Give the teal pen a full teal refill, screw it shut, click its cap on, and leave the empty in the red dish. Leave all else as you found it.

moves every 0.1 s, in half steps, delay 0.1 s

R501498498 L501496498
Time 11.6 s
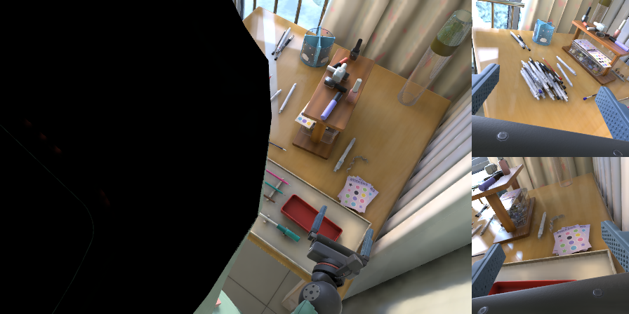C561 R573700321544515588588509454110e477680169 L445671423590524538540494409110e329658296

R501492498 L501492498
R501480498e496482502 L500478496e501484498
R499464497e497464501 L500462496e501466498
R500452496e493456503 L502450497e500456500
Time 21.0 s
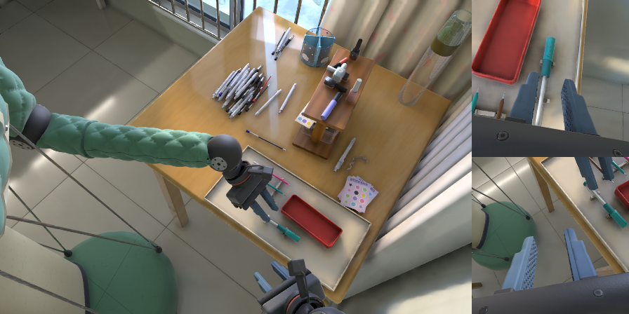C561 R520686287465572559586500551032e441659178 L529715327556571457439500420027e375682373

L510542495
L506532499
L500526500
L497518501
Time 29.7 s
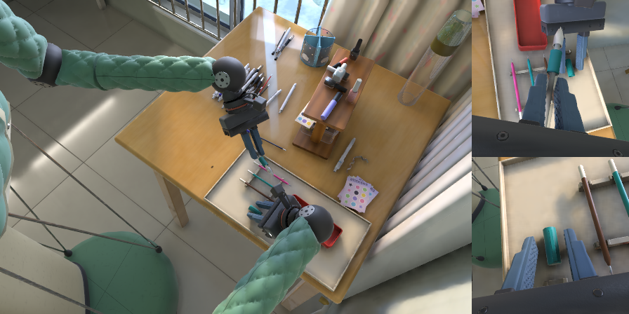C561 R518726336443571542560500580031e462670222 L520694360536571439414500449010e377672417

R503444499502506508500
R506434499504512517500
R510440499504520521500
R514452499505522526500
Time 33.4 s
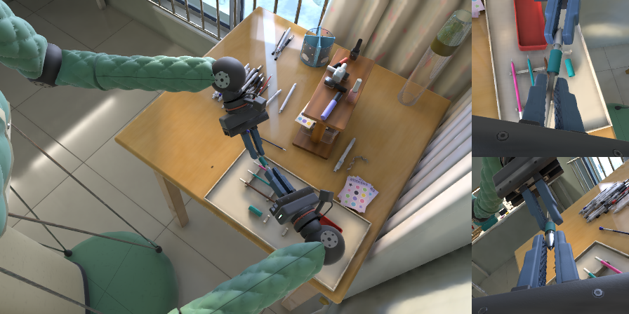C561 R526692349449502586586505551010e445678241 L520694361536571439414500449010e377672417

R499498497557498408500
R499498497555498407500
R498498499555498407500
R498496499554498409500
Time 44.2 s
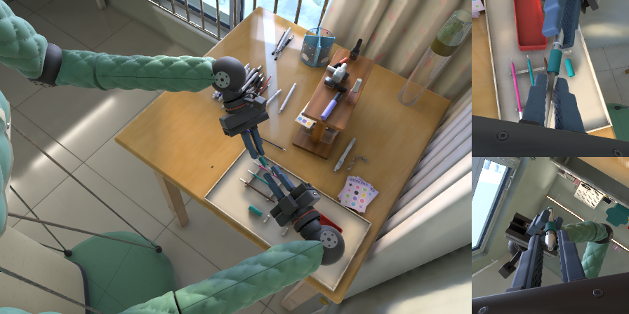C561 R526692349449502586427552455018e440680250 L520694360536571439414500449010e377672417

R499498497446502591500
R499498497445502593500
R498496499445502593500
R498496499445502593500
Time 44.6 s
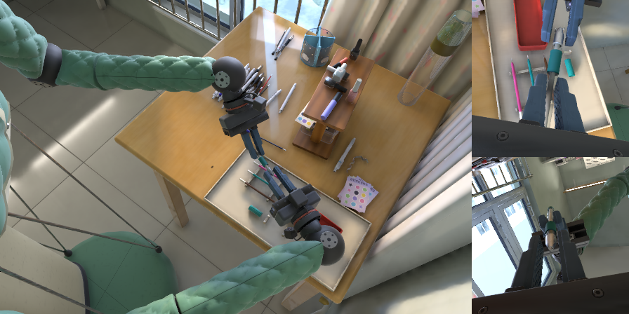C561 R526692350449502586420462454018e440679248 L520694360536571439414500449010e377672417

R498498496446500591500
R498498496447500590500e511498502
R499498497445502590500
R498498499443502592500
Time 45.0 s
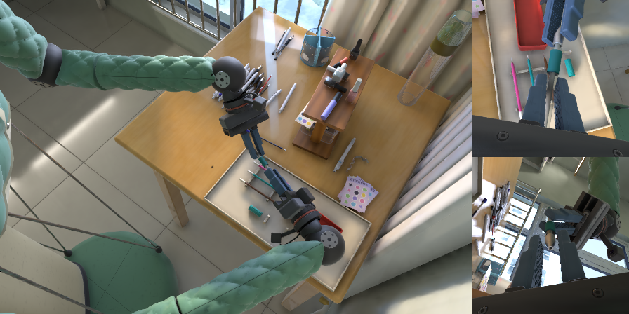C561 R526692349449502586468407484018e441679247 L520694361536571439414500449010e377672417

R499496497445502593500
R499496497446502591500
R499496497445502593500
R499498497446502591500
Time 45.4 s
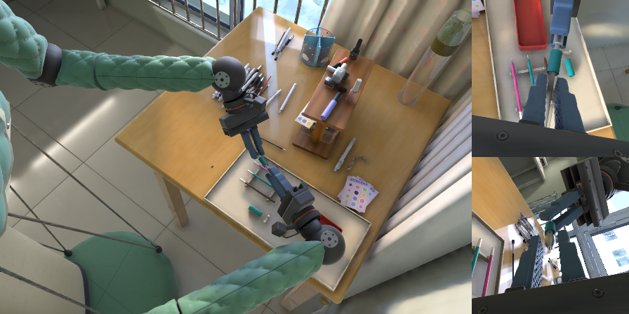C561 R526692349448502586528406519018e442679245 L520694360536571439414500449010e377672417

R499498497445502593500e509498501
R499498497445502590500
R497498498443502592500
R497496498446504591500
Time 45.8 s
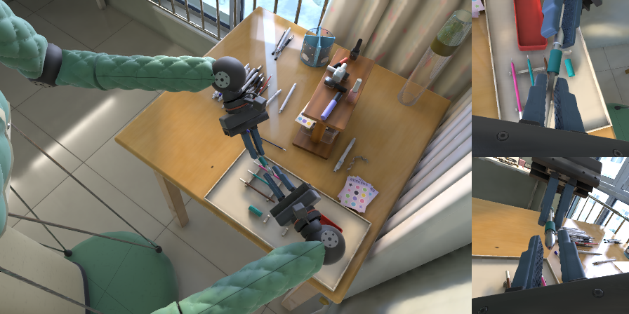C561 R526692349448502586582471550018e443679243 L520694360536571439414500449010e377672417

R499496497446504591500
R499496497446502591500
R498498499446502591500
R498498499446502591500
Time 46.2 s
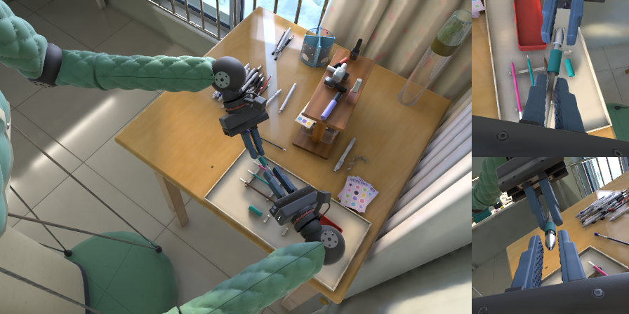C561 R526692350449502586575550544018e445678240 L520694360536571439414500449010e377672417

R499496497445502593500e514496497
R499498497443502592500
R498498499449502583500
R498498499469502551500
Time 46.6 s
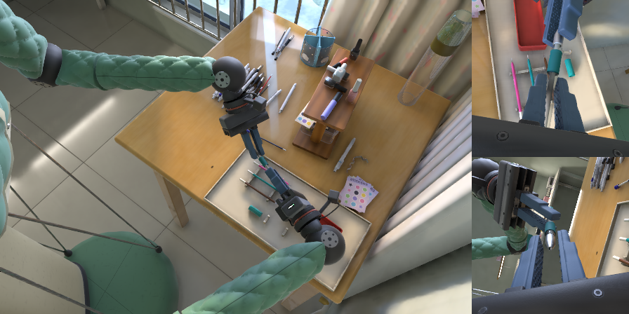C561 R526692350449502586530594516018e447677238 L520694360536571439414500449010e377672417

R498498496488502519500
hold
R499496497500500500482
hold
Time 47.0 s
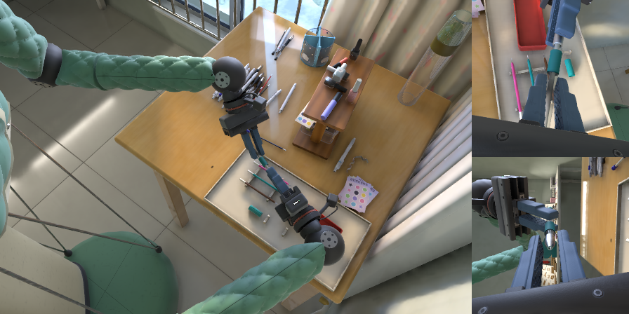C561 R526692349449502586522597510018e447677237 L520694360536571439414500449010e377672417

hold
hold
R498498499504500493500
R497498498524498461500
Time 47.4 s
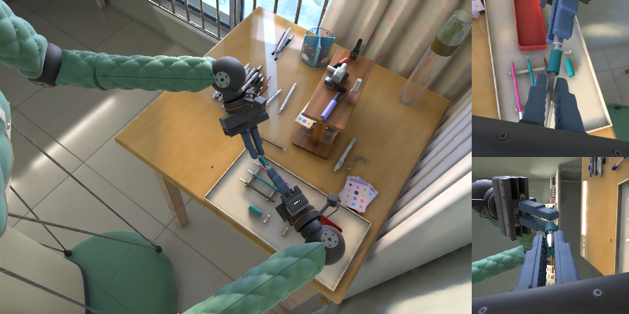C561 R526692349449502586528595514010e447677237 L520694360536571439414500449010e377672417

R497498498546498425500
R498498499554498411500
R498498499554498409500
R498498499555498407500
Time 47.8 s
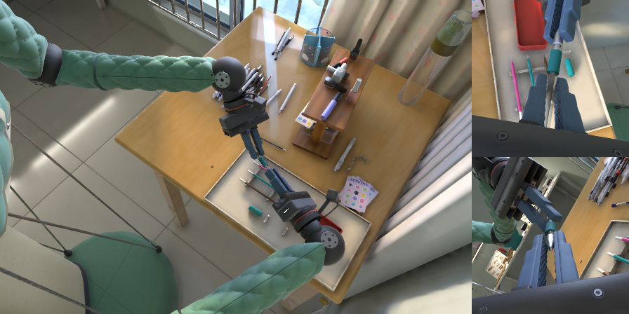C561 R526692349449502586578544545010e445678240 L520694360536571439414500449010e377672417

R498498499555498407500
R498498499554498409500
R498498499555498407500e498500522
R498498499555498407500
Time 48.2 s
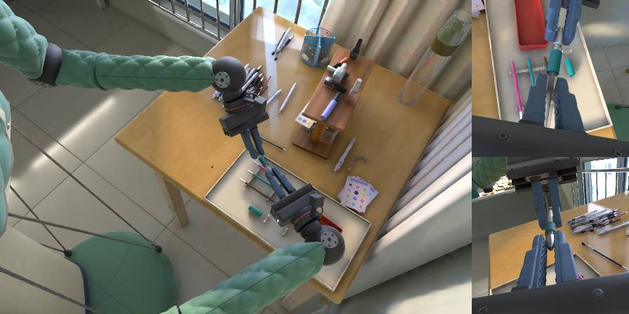C561 R526692349449502586583475550010e443679243 L520694361536571440414500449010e377672417

R498498499555498407500
R498498499555498407500
R498498499555498407500
R498496499556498405500
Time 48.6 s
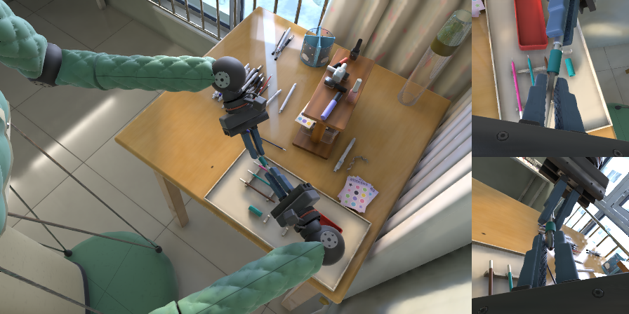C561 R526692349449502586531407521010e442679245 L520694361536571440414500449010e377672417

R498496499555498407500
R498498499554498409500
R498498499557498408500
R500496500557498408500
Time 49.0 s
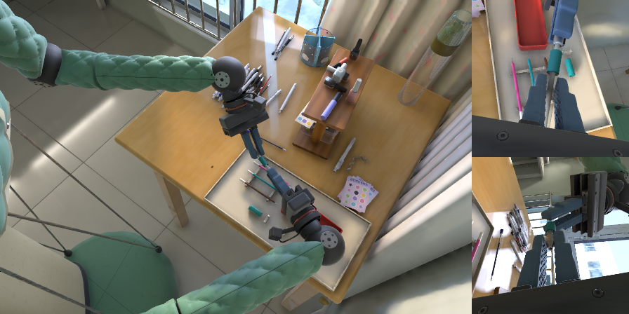C561 R526692349449502586463409480010e441679246 L520694361536571440414500449010e377672417

R500496500554498409500e503500518
R498496499554498409500
R498498499555498407500
R498498499557498408500
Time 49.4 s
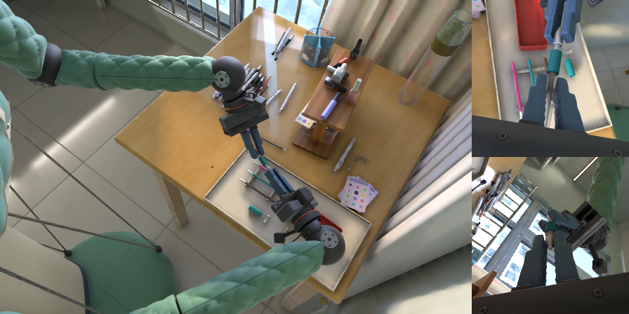C561 R526692349449502586418469452010e441679248 L520694361536571439414500449010e377672417

R498496499555498410500
R498496499555498407500
R498496499554498409500
R498496499555498410500
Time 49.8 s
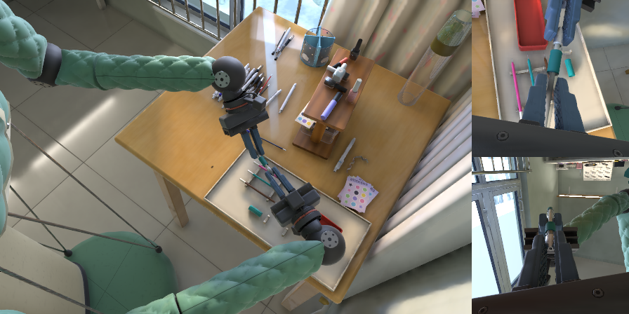C561 R526692349449502586426549454010e440679249 L520694361536571439414500449010e377672417

R498498499557498408500
R497498498555498410500
R497496498551498417500
R498496499531498449500
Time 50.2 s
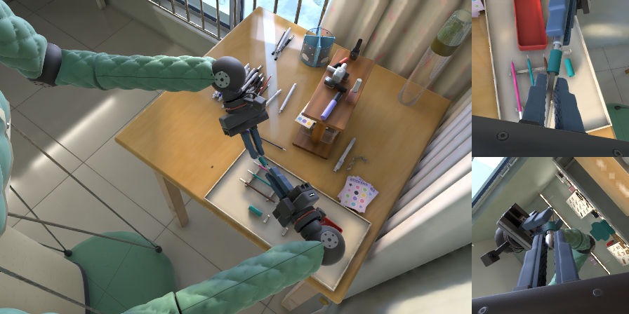C561 R526692349449502586474595483010e440679250 L519694361536571439414500449010e377672417

R498498499512500481500
hold
hold
R497496498500500500510
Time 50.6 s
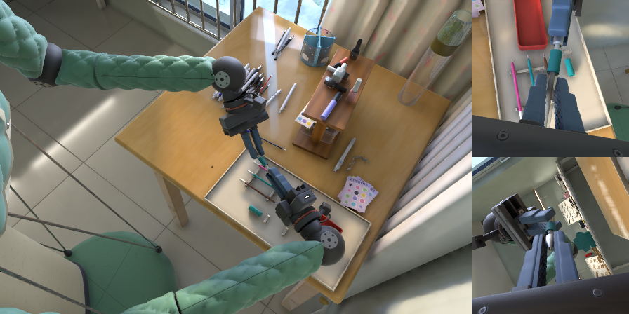C561 R526692349449502586478596485010e440680250 L520694361536571439414500449010e377672417

R497496498500500500508
hold
R498498499
R498498499496500507500
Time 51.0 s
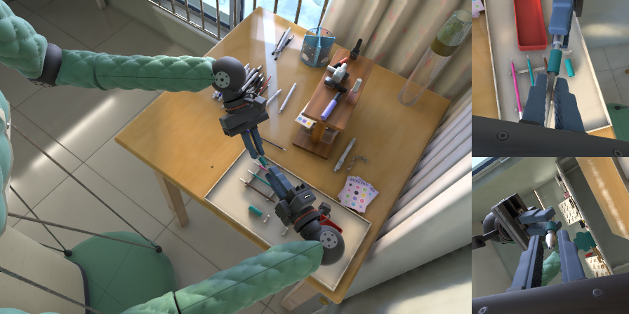C561 R526692349449502586478596485018e439680250 L520694360536571439414500449010e377672417

R499498497476500539500e508498510
R499498497457502574500
R498496499448502588500
R499498497446502591500
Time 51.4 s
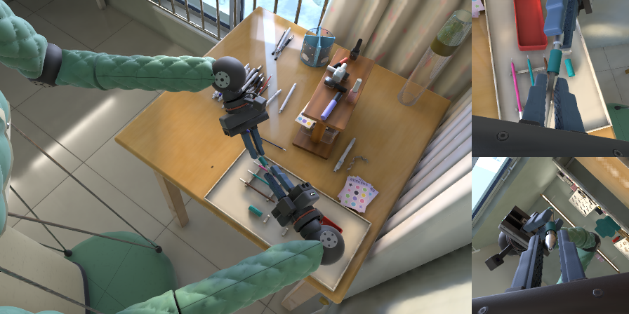C561 R526692350449502586432561458018e439680251 L520694361536571439414500449010e377672417

R499498497445502593500
R498498496445502593500
R499496497446502591500
R498496499446502591500
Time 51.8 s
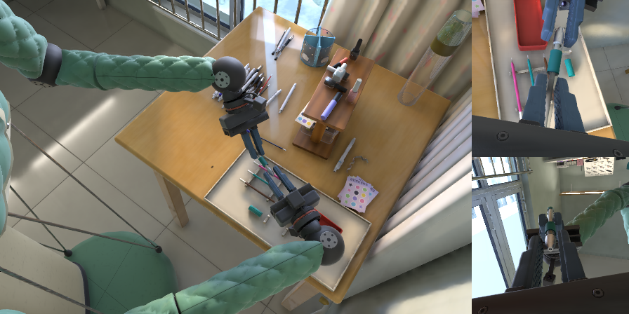C561 R526692349449502586415483450018e440679249 L520694360536571439414500449010e377672417

R498496499445500593500
R499498497446500591500e512498503
R499498497443502592500
R498498496443502592500
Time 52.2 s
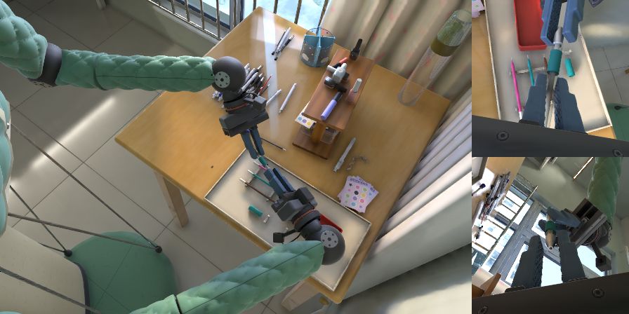C561 R526692350449502586453415474018e441679248 L520694361536571439414500449010e377672417

R498496496445502593500
R499496497447502590500
R499498497446502591500
R499498497446502591500
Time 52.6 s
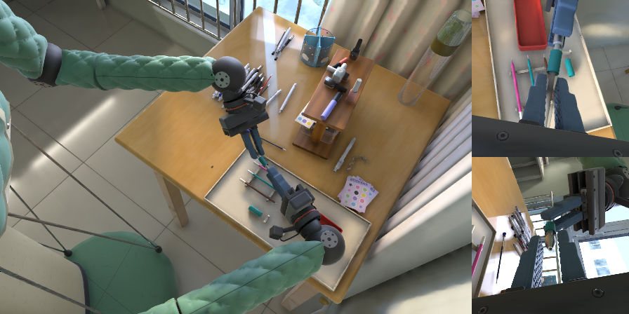C561 R526692349449502586511401509018e442679245 L520694360536571439414500449010e377672417

R498496499445502593500e509498501
R498496499446502589500
R498498499443502592500
R499498497445502593500
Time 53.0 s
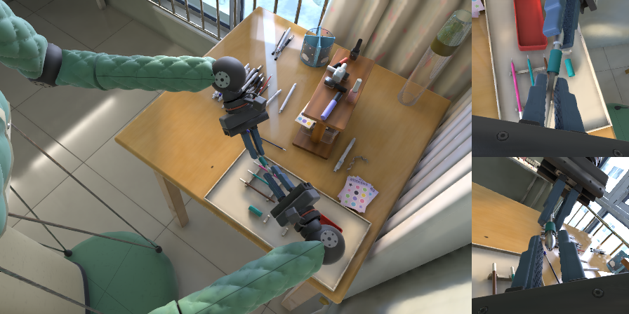C561 R526692350448502586570443544018e443679244 L520694360536571439414500449010e377672417

R499498497445504593500
R499496497446504591500
R499496497447502590500
R498498499447502590500
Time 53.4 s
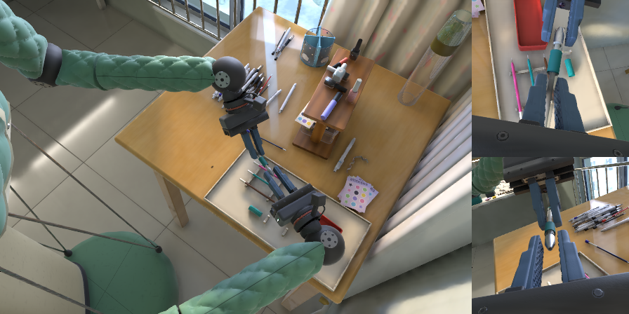C561 R526692349449502586584523550018e444678241 L520694360536571439414500449010e377672417

R498498499446502591500e511496497
R498498496445502593500
R499496497445502590500
R499498497449502583500
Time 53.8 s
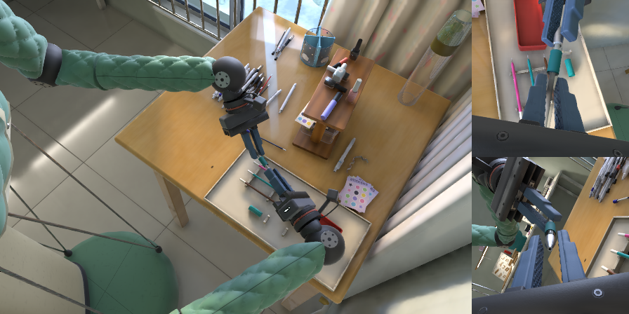C561 R526692349449502586544587524018e446678238 L520694360536571439414500449010e377672417

R497498498470502552500
R498498496490500517500
hold
R498496499500500500482
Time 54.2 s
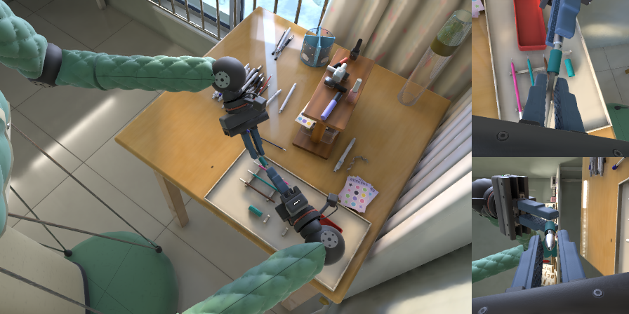C561 R526692349448502586522597511018e447677237 L520694360536571439414500449010e377672417

hold
hold
hold
R499498497504500493500
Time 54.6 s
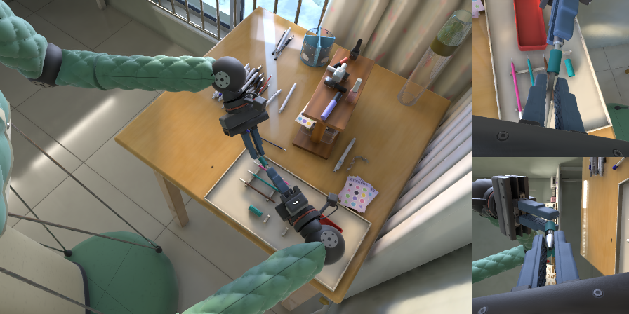C561 R526692349449502586522597511010e447677237 L520694360536571439414500449010e377672417

R499498497523500463500
R499498497544498428500
R498496499551498414500
R498496499553498410500e495502523
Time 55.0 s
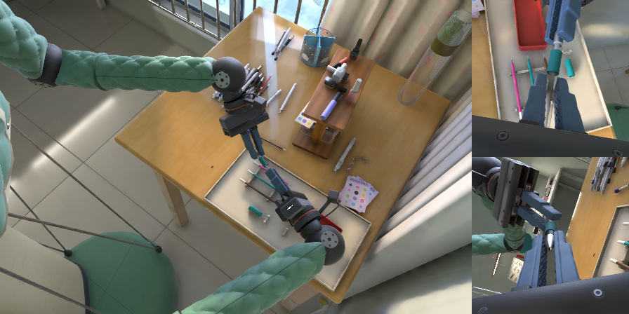C561 R526692349449502586561572535010e446678239 L520694360536571439414500449010e377672417

R498498499554498411500
R498498499554498411500
R499498497554498409500
R499496497553498410500
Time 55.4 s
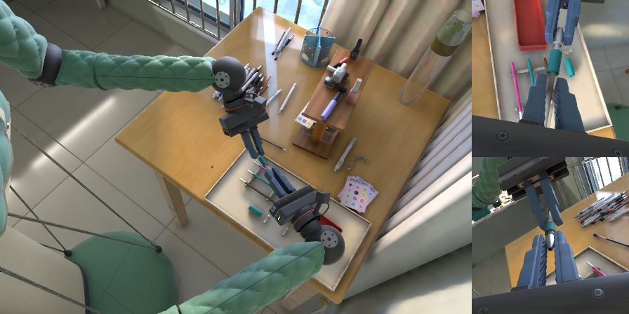C561 R526692349449502586586499551010e444678242 L520694360536571439414500449010e377672417

R499496497553498413500
R499496497554498411500
R498498499553498413500
R498498499553498410500
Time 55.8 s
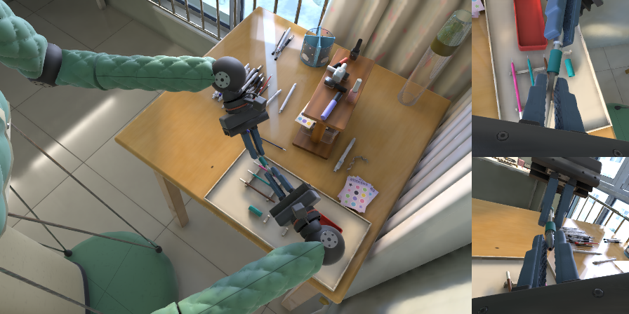C561 R526692349449502586553422533010e442679244 L520694361536571439414500449010e377672417

R498498499552498412500
R499496497549498417500
R502496492532498447500
R504496490
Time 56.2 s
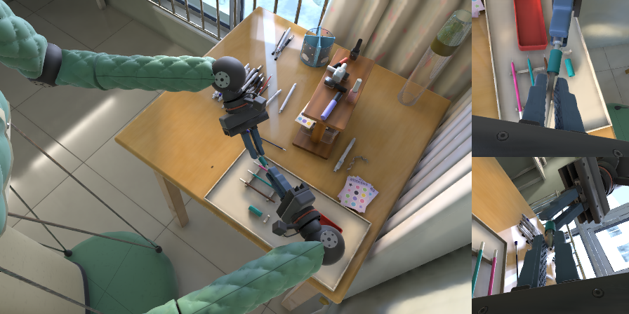C561 R527692349449502586509401508010e442679245 L520694361536571439414500449010e377672417

R502498492
hold
hold
hold
R508496484
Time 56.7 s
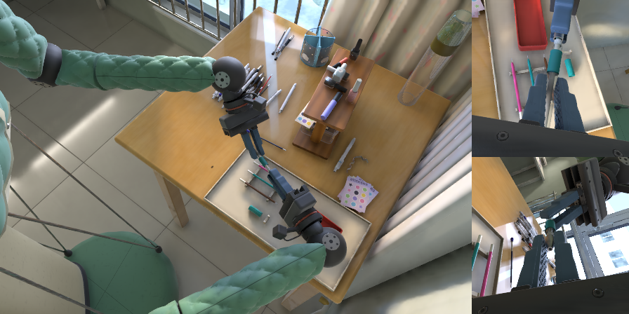C561 R527692348449502586509401508010e442679245 L520694360536571439414500449010e377672417

R515496467e515496495
R526498455498502499500
R530502448495502497500
R531508453484508492500
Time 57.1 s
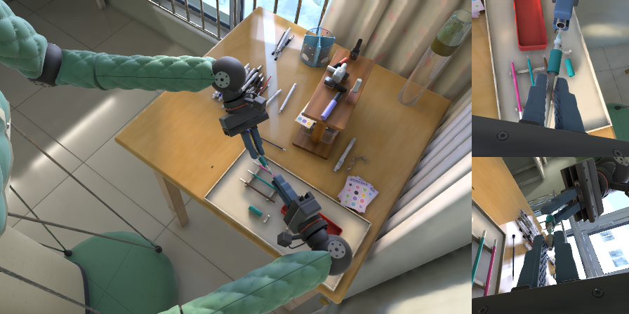C561 R531692341450503586509401509010e445678241 L520694361536571439414500449010e377672417

R528516466474514489500
R528520470470516488500
R528520473467516489500
R526518474467516489500
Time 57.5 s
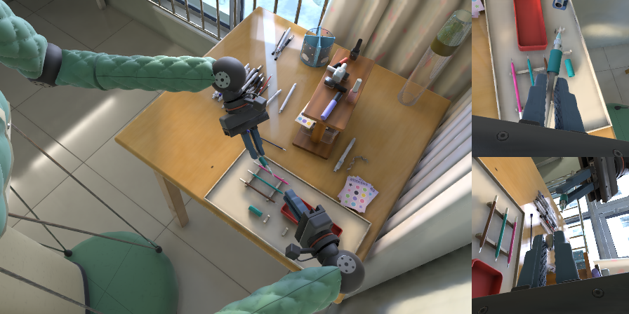C561 R538696334459524588503404527010e446677232 L520694360536571439414500449010e377672417

R526520474467518489500
R526518474469518490500
R525518471468516492500
R525518471466516493500
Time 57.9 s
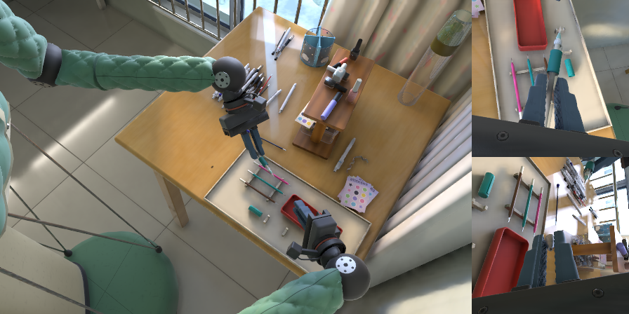C561 R545702327475551582502416554010e447675224 L520694360536571439414500449010e377672417

R527518472468518495500
R525518471468518495500e513494490
R525518471467518496500
R525516471467518496500
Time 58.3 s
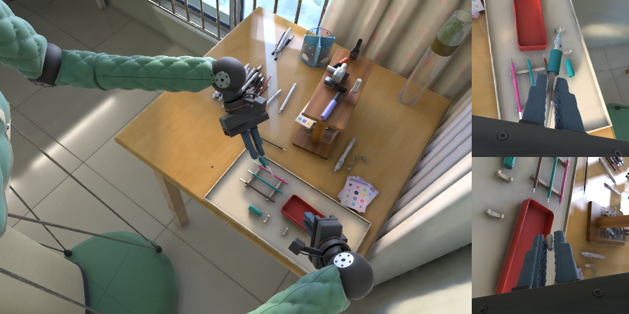C561 R551706321487571569508431572010e449674220 L520694360536571439414500449010e377672417

R525514471467518496500
R523516470466518498500
R523516467466518498500
R523516467465518500500
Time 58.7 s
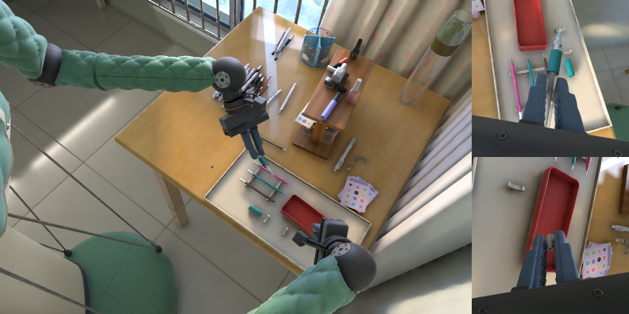C561 R557711314497587550518452586010e453672218 L520694360536571439414500449010e377672417

R523514467467518501500
R522512469467518501500
R522514469467518501500
R522512469467518503500
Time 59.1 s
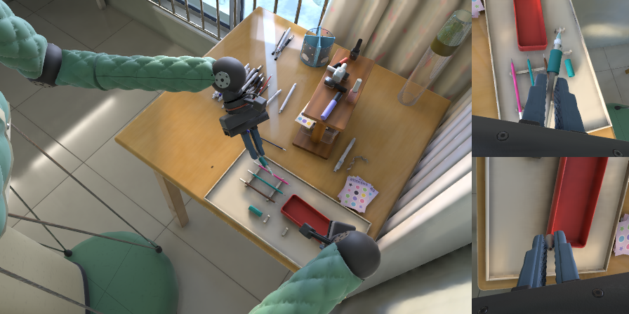C561 R562714308501596529529472591010e459670219 L520694360536571439414500449010e377672417

R520514468467518503500
R519522469467518503500
R518532471472516504500
R509538482485510502500
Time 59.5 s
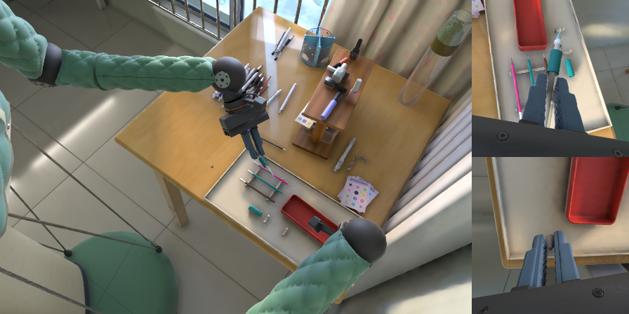C561 R567719301500600505542495591010e466668223 L520694360536571439414500449010e377672417

R501540494493504500500
R497530498
R497518501501500498511
hold
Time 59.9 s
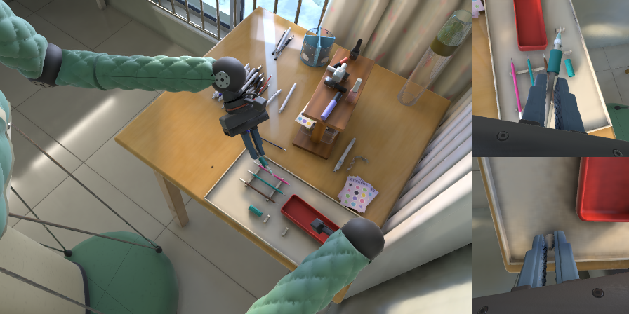C561 R567727299500600500545500589010e465669224 L520694360536571439414500449010e377672417

R498500499
hold
hold
hold
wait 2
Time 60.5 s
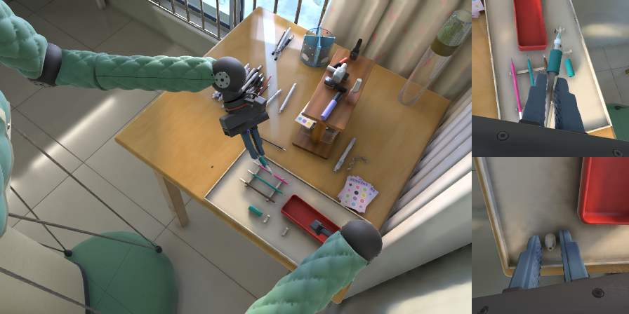C561 R567728299500600500545500589021e465669224 L520694360536571439414500449010e377672417

R497496501
hold
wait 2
R500482500
R497464501
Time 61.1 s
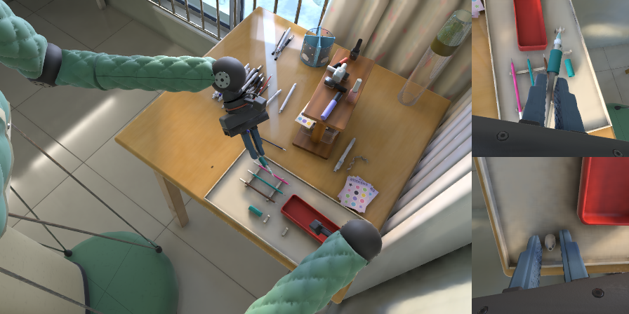C561 R567726300500600500545500589021e465669224 L520694360536571439414500449010e377672417

R491444506502504501500
R482430517506508501500
R467432538512516500500
R450442558518522502500
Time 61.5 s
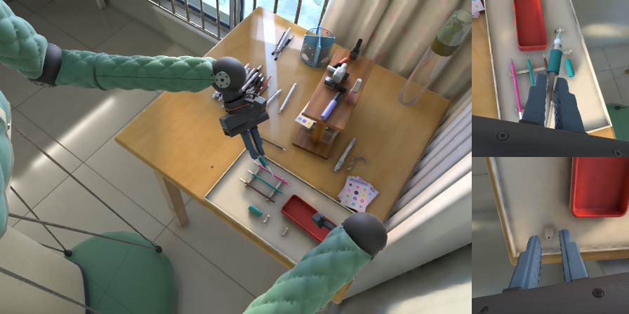C561 R565715302500600504549497587021e463670225 L520694360536571439414500449010e377672417

R442448568520526505500
R440452567518526509500e464520551
R441454565518526513500
R442456563517524515500
